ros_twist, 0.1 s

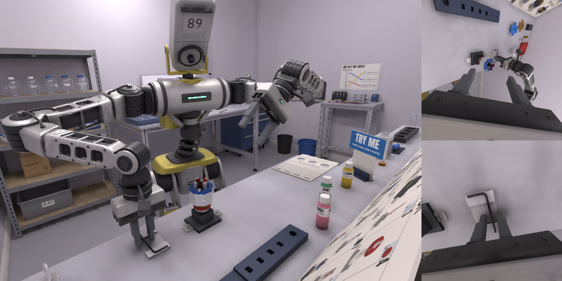R 373 -286 18, 0 0 -100, 18 -98 0, 22. L 409 14 244, 1 -71 -71, 0 -71 71, 70. Base. Camera 860 -354 394, -84 45 -28, 48 87 -4

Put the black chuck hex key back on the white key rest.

right_twist: {linear: {x: -0.001, y: 0.000, z: 0.091}, angular: {x: 0.00, y: 0.00, z: 0.00}}
right_gripper: {position: 0.022}
left_twist: {linear: {x: 0.000, y: 0.000, z: 0.000}, angular: {x: 0.00, y: 0.00, z: 0.00}}
left_gripper: {position: 0.070}
cmd_vel: {linear: {x: 0.000, y: 0.000}, angular: {z: 0.00}}
